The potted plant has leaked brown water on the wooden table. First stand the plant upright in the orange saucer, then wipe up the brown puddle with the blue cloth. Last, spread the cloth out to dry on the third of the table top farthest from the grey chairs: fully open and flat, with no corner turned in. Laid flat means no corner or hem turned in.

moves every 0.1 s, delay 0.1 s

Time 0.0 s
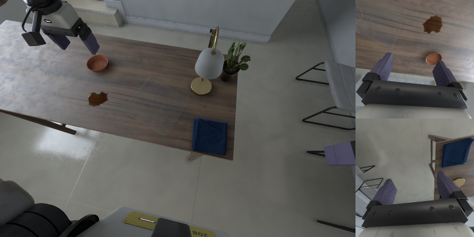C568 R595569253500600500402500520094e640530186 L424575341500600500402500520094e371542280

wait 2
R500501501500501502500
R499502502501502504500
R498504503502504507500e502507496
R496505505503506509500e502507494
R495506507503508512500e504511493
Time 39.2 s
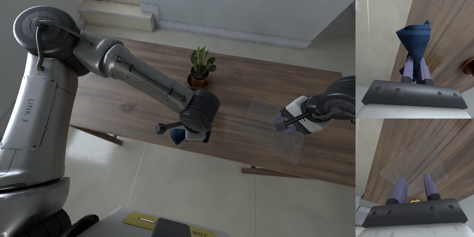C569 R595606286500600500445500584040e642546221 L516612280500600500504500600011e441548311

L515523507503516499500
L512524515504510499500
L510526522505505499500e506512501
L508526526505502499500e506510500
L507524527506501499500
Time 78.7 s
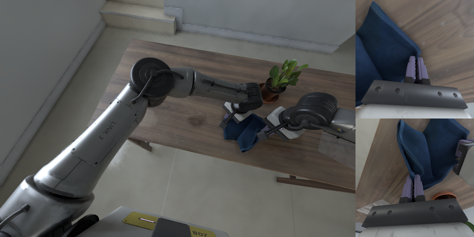C568 R589619284500600500439500579004e641549226 L563639306500600500442500581004e485568301

R500499499500498500500 L499498501
R501496499500496500500 L498494501
R502492499500493500500 L496487500e496489503
R502489498500491500500 L495481500e493484503
R501484498500487500500 L491475500e490479505
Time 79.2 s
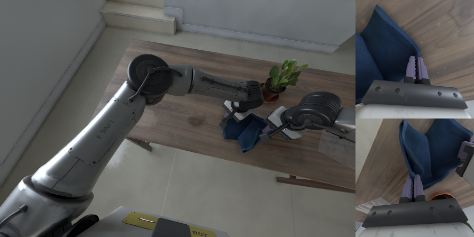C569 R589618284500600500434500575004e641549225 L561636306500600500442500581004e484567301

R500481497500485500500 L487470500
R497476497500483500500 L481463498
R494471497500482500500 L476458497
R491468497499481500500 L471455496
R490466497499481500500e496485499 L468454495e466466507
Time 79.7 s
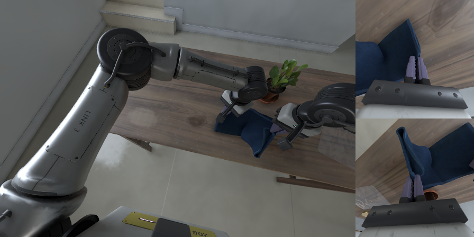C569 R588606282500600500416500554004e642546222 L553618305500600501442500581004e475554305

R489466497500481500500e496483500 L467453495e465466503
R489466496500481500500 L466453495e464468502
R486467497500481500500 L464453494e463470500
R482467498500482500500 L463456494e461472498
R477468499499483500500 L460458493499501500500
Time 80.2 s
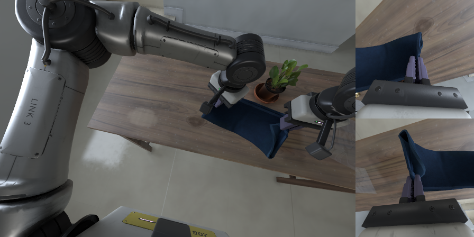C569 R582588280500600500403500523004e640538222 L535594303500600501442500581004e456538307

R473469499499484500500 L457461492
R468471501500484500500 L454463492500502501500
R464473501500485500500e481476521 L452466492500502501500
R461474502500486500500e477474523 L450468491
R459475502500486500500e475475524 L448470492499501501500
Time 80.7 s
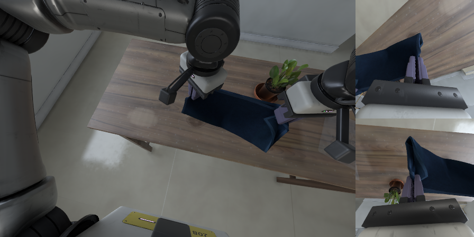C569 R566573280500600500400500495004e632528230 L513575298501600501444500583004e434527304

R457479503500487500500e472477526 L447474494500502501500
R456482504500489500500e470479527 L447478496
R454486505500491500500e467481527 L447484499
R453490505500492500500e464482528 L446488502499501501500
R451494506500494500500e461484529 L446493504
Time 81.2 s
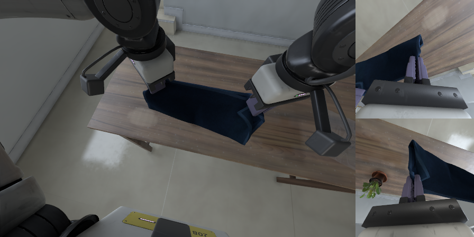C568 R543563282500600500403500475004e618516243 L487563296501600501446500584004e407524297

R450497506500495500500e459487529 L446496506
R450499507500496499500e457489528 L445499507
R450500507500495500500e455491525 L445499507500500501500
R451500507500496500500e456492523 L446499506
R455500506500496500500e458495520 L450499506
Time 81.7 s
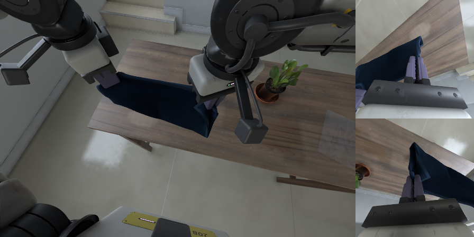C568 R517562285500600500406500466004e597509257 L460562298501600500447500585004e383531286

R465499505e467497514 L462499505
R478501504500498499500e479499508 L475500504
R491501502 L487500503
hold
R502500501500501500500
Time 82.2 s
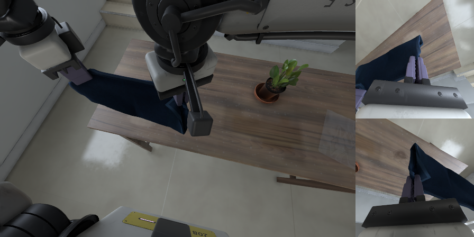C569 R503561287500600500408500461004e582508264 L446561300500600500447500585004e371538277

hold
hold
hold
hold
R503506502 L499505502
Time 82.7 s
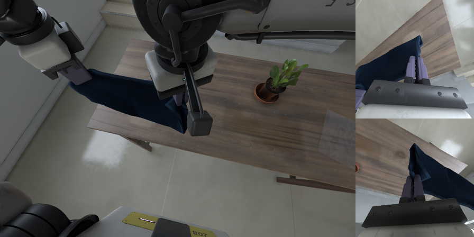C569 R503561287499600500408499462004e582508264 L446561300500600500447500585004e371538277

R504513503 L500513504
R504526506 L500525507
R505536509e501514511 L501536509
R505548511e500519515 L501547511
R506554513e499523516 L501553513
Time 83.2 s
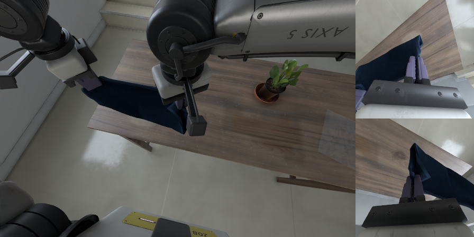C569 R504572290499600500408499462004e582512267 L447573303500600500447500585004e370542278

R506557514e499527518 L501555516e500519506
R507554516e498528517 L502554517e502518508
R507552519e498528516 L503552520e505517510
R508550521e497529515 L503550522e507518511
R509546524e497528514 L503545524501500500500e509516512
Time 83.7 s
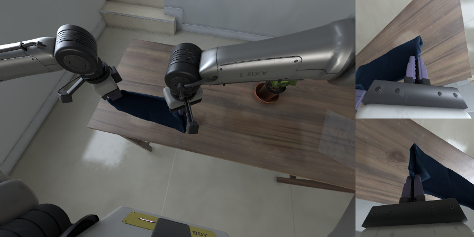C569 R506599298499600500408499462004e581525275 L448599311500600500447501585004e371551282

R509543526501500499500 L504542526502500500500
R510539528503500498500 L505538529503500500500
R510535530504501498500 L505534531503500500500
R510531531504501498500 L505531532504500500500
R510529532504501498500 L505529533505499500500
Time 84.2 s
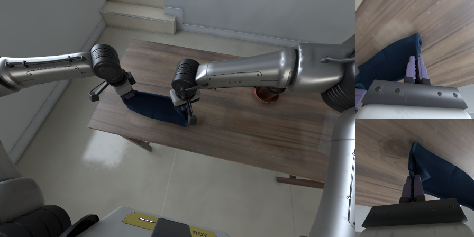C569 R509618311500600503408501462004e579538282 L451618324501600503447499585004e376559289

R511527532505500498500 L505527533505499500500
R511524531505500498500e494515505 L505524532505500500500e515508512
R511522530505501498500e493514505 L505521531505500500500e516507510
R510520529504501498500e494514504 L505519530505499500500e515507511
R510519526503501499500 L504519526504499500500
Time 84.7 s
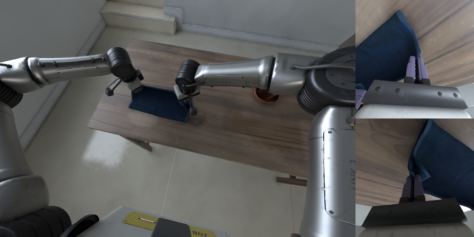C569 R512630326502599510408506462004e575547285 L455630340503599510447493584004e384564295

R508517521503500499500 L503518521503500500500
R506515513 L501515514
R505512507 L499511508
L498507504
R504503501
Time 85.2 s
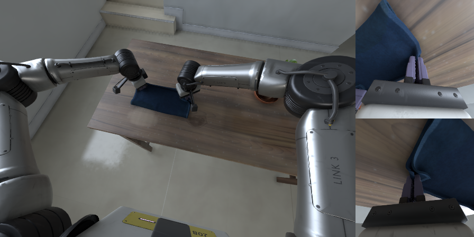C569 R514637334502599514408507462004e573554286 L457637347503599513447491584004e389567298

R504502500
L498501501
R504502500500501499518 L498501501500499501518
hold
hold
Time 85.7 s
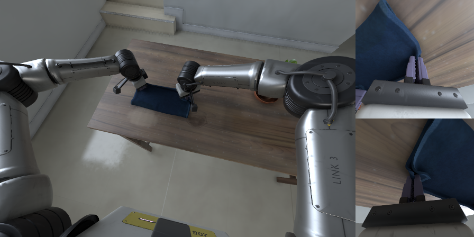C569 R514637334502599514408507462004e573554286 L457637347503599513447490584004e389568299

hold
hold
hold
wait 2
R502500501 L499500501
R505501503 L499500502
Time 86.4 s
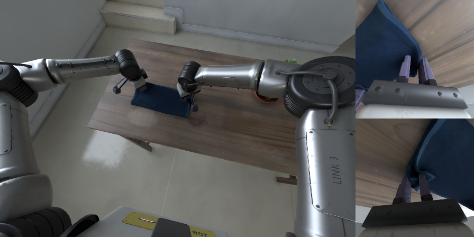C568 R515637334503599514408508463022e573554286 L456637347503599513447490584022e389568299

R509501505 L498500504
R513501507 L497499505
R516501509 L496499507
R518501511 L495498508
R519496511 L495492509
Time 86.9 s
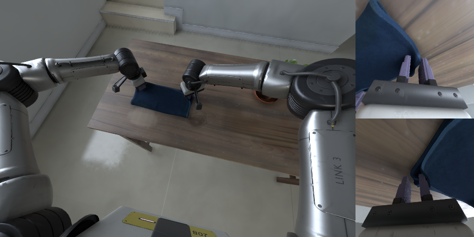C569 R520638337503599514408508463022e576555286 L455637350503599513447490584022e389568299

R518491510500500500504 L495485508500500500504
R509483505498499500500 L497479504498500500500
R499479499495497500513 L500477498495500501512
R486476492493495501500 L504479492493500502500
R480477488491494502514 L506483488492499502514e507489504
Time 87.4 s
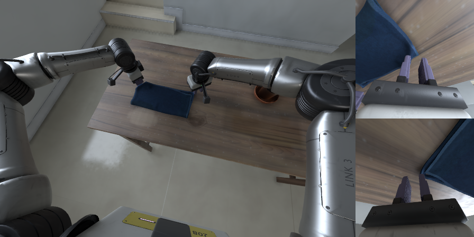C569 R526632340502599511408506461022e580554285 L453630352502599510447493584022e389565298

R482481488492494502500 L506489488493499501500
R488488492495496501500 L504493492495500501500
R494495496 L502497496
hold
hold
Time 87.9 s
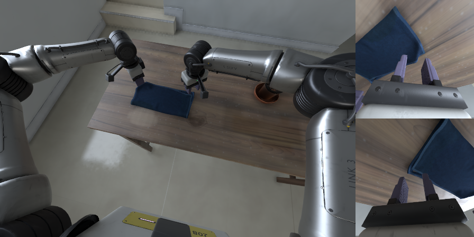C568 R519624336500600500412500453036e577551285 L455624348500600500446500584036e391562300

hold
R498505499500499500500
R495512498500498500500
R491522496499496500500
R490527495500495500500e489514505
R492527495500496500500e490512504
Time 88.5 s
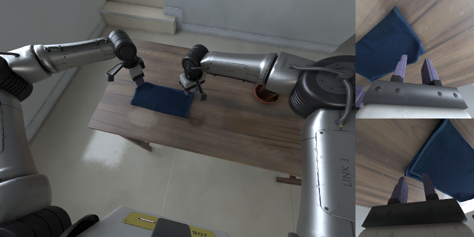C568 R517629335500600500413500451036e576554286 L455624348500600500446500584036e391562299

R495522497
R498517499500499500500
R499513500
R500507500
hold
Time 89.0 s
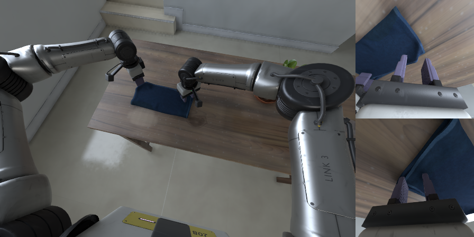C568 R514639333500600500415500447036e572559287 L455624348500600500446500584036e391562300

hold
R500501500500500500490
R500501500500500500490
R500500500500500500490
hold
R500501500500500500490
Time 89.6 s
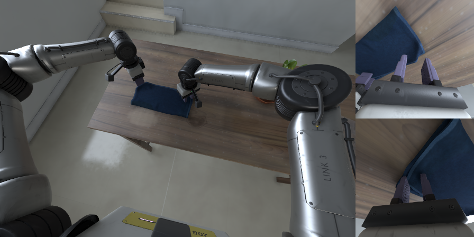C568 R514640333500600500415500447026e572560287 L455624348500600500446500584036e391562299

R500501500500500500490
R500500500500500500490
R500500500500500500490
R501501500500500500492
R501501500500500500492
R500500500500500500492
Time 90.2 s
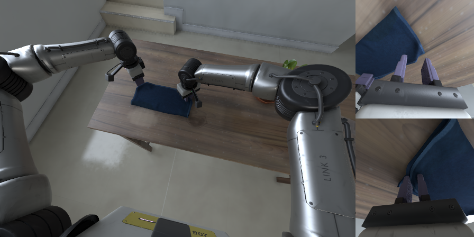C568 R514640333500600500415500447016e572560287 L455624348500600500446500584036e391562299

hold
R500500500500500500495
hold
hold
hold
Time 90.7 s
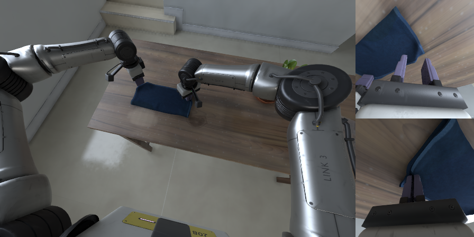C568 R514640334500600500415500447003e573560287 L455624348500600500446500584036e391562300

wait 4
R500498498
R499493497
R498486495
R497480492
R497478486500502500500
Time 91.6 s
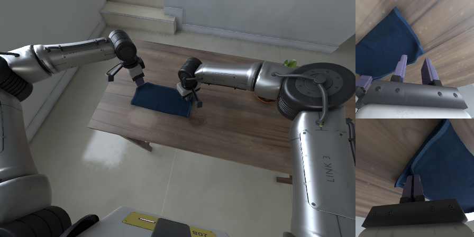C569 R514637332500600500415500447003e573558287 L455624348500600500446500584036e391562300

R496479480500503500500
R495480474500504500500
R495481471499505500500
R494483469499506500500
R494483468499506500500e504479494
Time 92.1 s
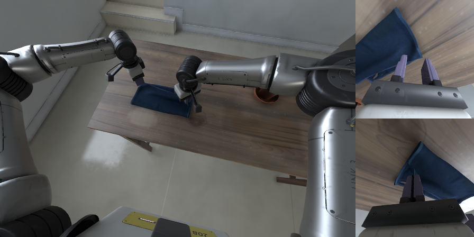C569 R512627322500600500412500452003e577548284 L455624348500600500446500584036e391562300

R494483469500506500500e503477493
R496484472500505500500
R497489479499504500500
R498493486
R498496493
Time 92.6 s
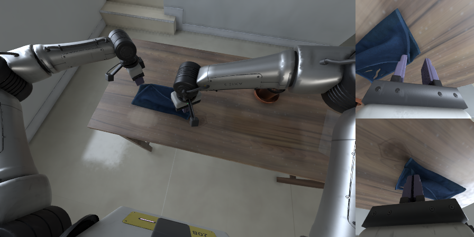C569 R509618307500600500408500460002e579538281 L455624348500600500446500584036e391562300

hold
R500500500500501500500
hold
hold
L502501499500502500500
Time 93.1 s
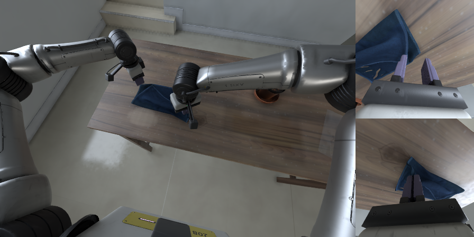C568 R509618305500600500408500462002e579538281 L455624348500600500446500584036e391562299

L504503498500506500500
L507505497500512500500
L510507496500517500503
L513509494500522500500
L515510493500526500500e509502505
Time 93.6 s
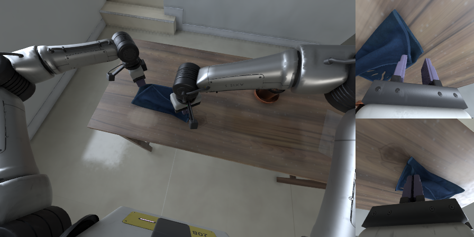C568 R509618305500600500408500462002e579538281 L458625346500600500459500591036e392563300

L516511493500527500500
L516511494500525500500
L513513495500521500500
L510514496500516500500
L505516498500509500500
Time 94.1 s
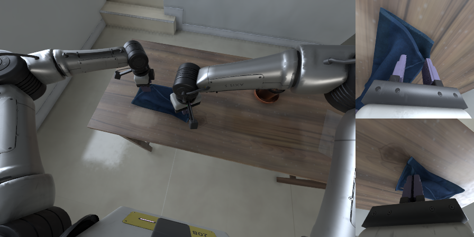C568 R509618305500600500408500462002e579538281 L465631343500600500502500600039e397565303

L502516499500504500500
L500516499
L500514499
L500508500
L500503501500500500490
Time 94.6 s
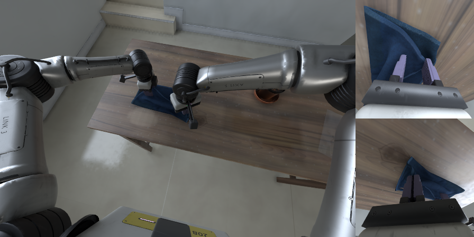C569 R509618305500600500408500461002e579538281 L467639342500600500511500599039e399569304

L500501501500500500490
L500501500500500500490
L500500500500500500490
L500500500500500500490
L500500500500500500490
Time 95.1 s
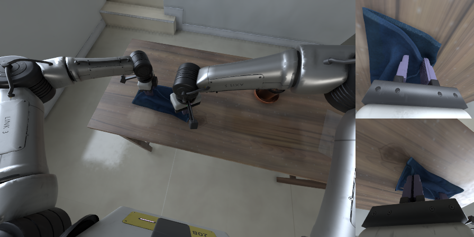C568 R509618305500600500408500461002e579538281 L467640343500600500511500599029e399570304

L500501500500500500490
L500501500500500500490
L500501500500500500491
L500500499500500500495
hold
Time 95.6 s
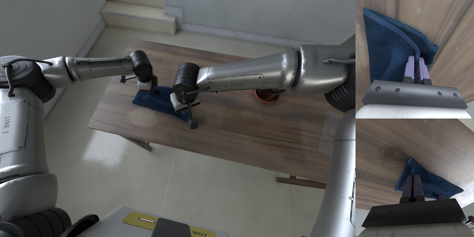C568 R509618305500600500408500462002e579538281 L467640343500600500511500599008e399570304

hold
hold
hold
L499498499500499500500
L498495498500498500500
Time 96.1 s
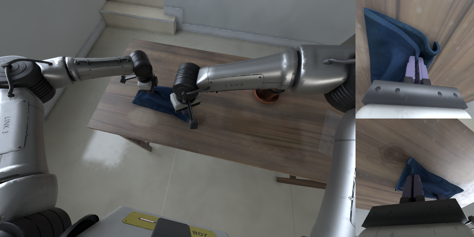C568 R509618305500600500408500462002e579538281 L467640343500600500511500599005e399570304

L496488496500496500500e495490498
L494483494500494500500
L493478493500492500500
L492478492500491500500
L494481494500493500500
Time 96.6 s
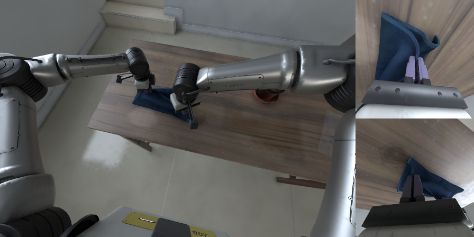C568 R509618305500600500408500462002e579538281 L465634340500600500503500600005e396566302

L496488496500496500500
L499494498499498500500
hold
hold
hold
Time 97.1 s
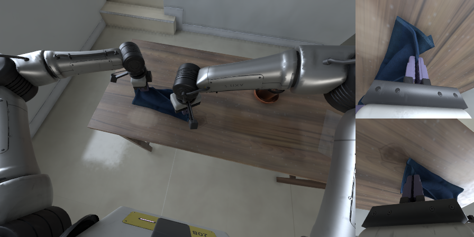C569 R509618305500600500408500462002e579538281 L463628338500600500495500600005e393563301

hold
L501503502
L502506504500502500500
L504512506500504500500
L506517509501506500531
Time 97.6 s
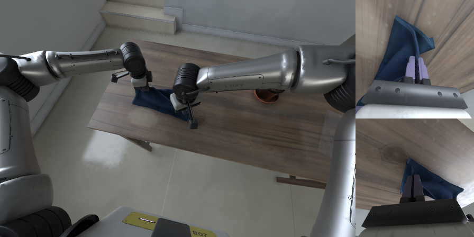C569 R509618305500600500408500462002e579538281 L463629339500600500496500600005e393564301

L507521511501507500500
L507521511500507500500
L505514506500505500500
hold
hold
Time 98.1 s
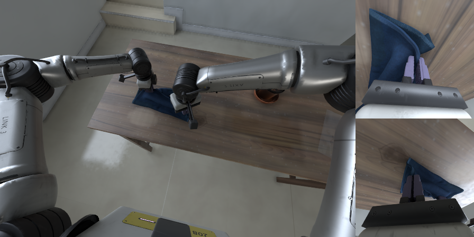C568 R509618305500600500408500462002e579538281 L466638343500600500507500600013e399569304

R500500499 L499499500
R502501497 L499496501
R504502493 L499492501500499500500
R509506485 L498483502500498500500e498488500
R513511478 L495475503500495500500
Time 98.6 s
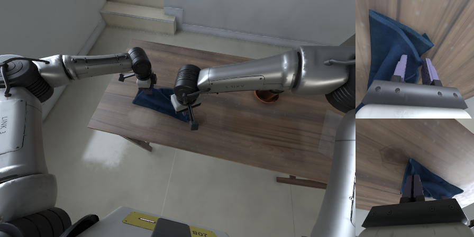C568 R510618304500600500408500462002e580538281 L466637344500600500507500600036e398568303

R515517475 L492476504500487500500
R513521475 L490484504499479500500
R512524476 L488489504499474500500
R512524477e505507500 L487491505500471500500
R512525478 L487492505500470500500
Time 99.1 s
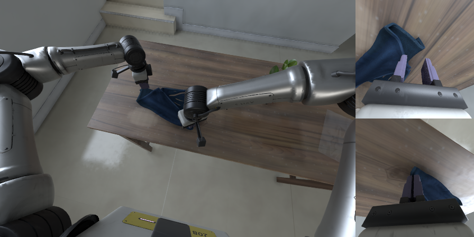C569 R516627292500600500408500461002e586540280 L462627346500600500481500598036e395563302

R511524479500500500534 L488493504500472500500
R507516486 L493495503500482500500
L497498501
R501500500 Le502495501
L500500500500500500500
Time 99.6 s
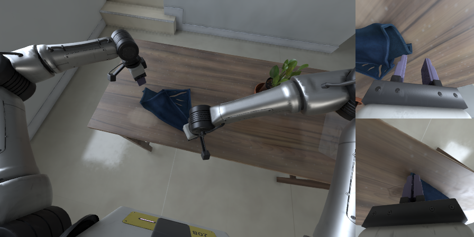C569 R520636284499600500408500461002e588543280 L457624347500600500446500584036e392562300

R500493501
R500485503
R501473507
R501466513
R500469525500499500500e502482493
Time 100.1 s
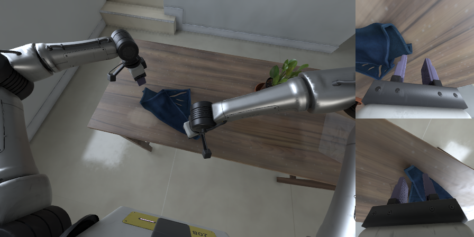C569 R521630286500600500408500461036e589540278 L457624347500600500446500584036e392561300

R498480537500497500500
R495492549500496499500
R493501556500496500500
R493504560500496500500
R493506561500496500500e478521514
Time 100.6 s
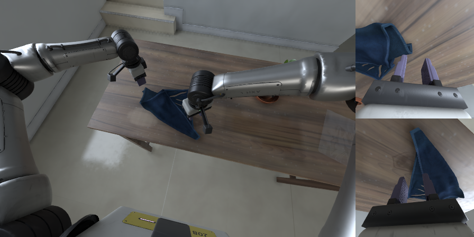C568 R519621305500600500410500457036e587539279 L457624347500600500446500584036e392561300

R493505559501496500500e474520514
R494505555501496500500e474519512
R496504542501497500500
R497503527501498500500
R498502512
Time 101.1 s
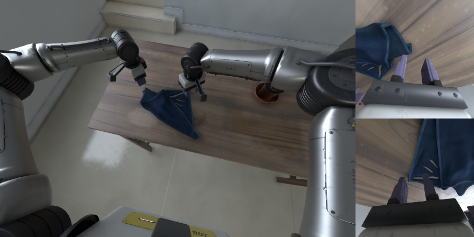C568 R516624333500600499413499451036e576549285 L457624347500600500446500584036e393561300

hold
R500500501
hold
hold
R500501500 L501501500500503500500
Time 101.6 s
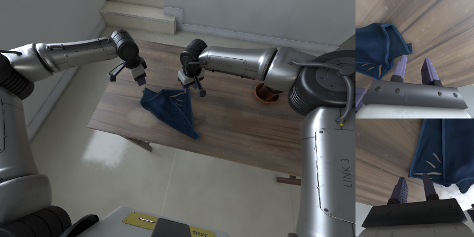C568 R516624337500600500413500450036e574551286 L457624347500600500446500584036e392561300

R499502501500499500500 L502502500500507500497
R498504502500498500500 L503504499500513500500
R497506503500497500500 L505506499500519500500
R497508503500496500500 L506507498500525500497
R497509503500496500500 L507508498500528500497
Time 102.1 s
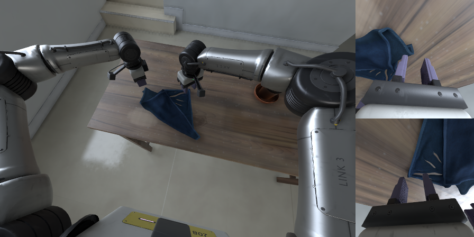C568 R515626337500600500415500448036e573552286 L459626347500600500465500594032e393562301

R497509504500496500500 L507509497500530500500
R496510505500496500500 L507509498500530500500
R496510504500496500500 L507509498500530500500e506502503
R496509504500496500500 L507509498500529500497
R497510503500497500500 L506510498500525500500
